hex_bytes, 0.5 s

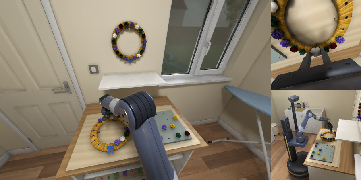R -190 551 530, -3 94 33, -99 0 -11, 35. Base. Head -10 30. Camera 691, 0 50 87, 100 0 0

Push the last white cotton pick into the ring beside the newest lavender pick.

822DA0858800800800FFF800800800800800
